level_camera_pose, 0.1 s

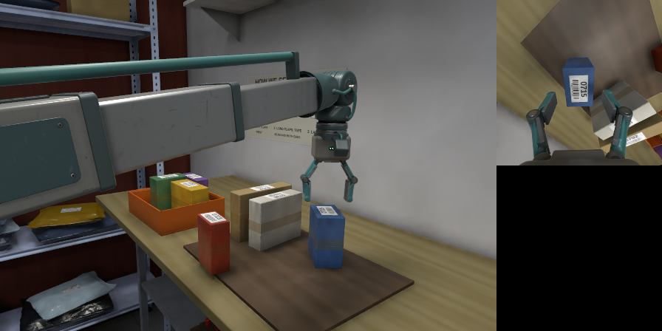R 172 201 682, 0 100 0, -100 0 0, 76. Base. Camera 1203, 0 19 98, 100 -1 0
R543550421500600500400500500076 B500500500

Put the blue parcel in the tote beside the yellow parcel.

R543551421500600500400500500076
